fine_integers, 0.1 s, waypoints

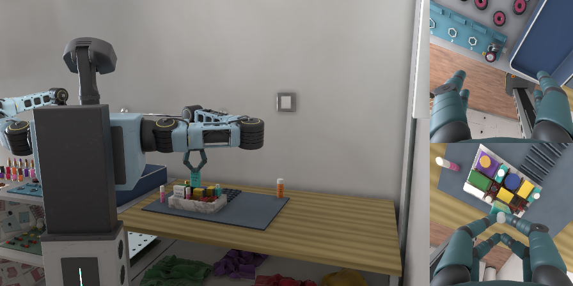R 312 -312 186, 1 -1 -100, 9 -100 1, 9, tips 19 -13 131, 19 13 131, -19 5 128, -19 -7 128. L 508 286 254, 0 0 -100, 0 -100 0, 112, tips 19 66 131, 19 -66 131, -19 -66 131, -19 66 131. Base. Camera -1180 -402 599, 98 1 -20, 0 -100 -2
31158,-31240,18554,31268,1427,122,901,1858,-1270,13064,1857,1251,13118,-1857,455,12805,-1857,-714,12841,50839,28570,25382,-31416,2,42,11170,1855,6610,13104,1857,-6609,13104,-1857,-6608,13104,-1857,6614,13101,0,0,0

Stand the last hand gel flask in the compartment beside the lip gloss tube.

30983,-30881,16614,31412,1240,28,0,1858,-270,12670,1857,-387,12360,-1857,-398,12356,-1857,154,12407,50857,28484,25400,-31418,0,21,11170,1856,6610,13104,1857,-6609,13104,-1857,-6608,13104,-1857,6614,13101,48,24,5
